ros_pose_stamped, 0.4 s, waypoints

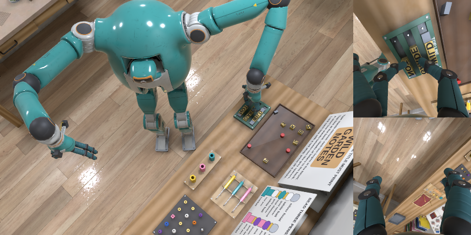R 529 -229 339, 0 0 -100, 0 100 0, 126, tips 0 -75 146, 12 74 147, -12 74 147. L 210 467 58, 3 2 -100, 93 37 3, 66, tips 0 22 145, 12 -104 128, -12 -19 147. Base. Camera 910 274 1361, -45 -11 -89, 0 99 -12
right_pose: {position: {x: 0.5288, y: -0.2285, z: 0.3392}, orientation: {x: 0.000, y: 1.000, z: 0.001, w: 0.001}}
right_gripper: {position: 0.1261}
right_thumb: {thumb_x: 0.0000, thumb_y: -0.0749, thumb_z: 0.1456}
right_index: {index_x: 0.0115, index_y: 0.0736, index_z: 0.1467}
right_middle: {middle_x: -0.0115, middle_y: 0.0736, middle_z: 0.1467}
left_pose: {position: {x: 0.2103, y: 0.4667, z: 0.0585}, orientation: {x: 0.560, y: 0.828, z: 0.016, w: 0.005}}
left_gripper: {position: 0.0657}
left_thumb: {thumb_x: 0.0000, thumb_y: 0.0217, thumb_z: 0.1453}
left_index: {index_x: 0.0115, index_y: -0.1035, index_z: 0.1279}
left_middle: {middle_x: -0.0115, middle_y: -0.0186, middle_z: 0.1470}
base: {forward: 0.0000, left: 0.0000, turn_left: 0.000}

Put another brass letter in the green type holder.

right_pose: {position: {x: 0.5290, y: -0.2281, z: 0.3391}, orientation: {x: 0.000, y: 1.000, z: 0.001, w: 0.001}}
left_pose: {position: {x: 0.2869, y: 0.5932, z: 0.0553}, orientation: {x: 0.615, y: 0.788, z: -0.020, w: -0.007}}
left_gripper: {position: 0.0654}
left_thumb: {thumb_x: 0.0000, thumb_y: 0.0212, thumb_z: 0.1455}
left_index: {index_x: 0.0115, index_y: -0.1030, index_z: 0.1284}
left_middle: {middle_x: -0.0115, middle_y: -0.0194, middle_z: 0.1465}
base: {forward: 0.0001, left: 0.0002, turn_left: 0.000}
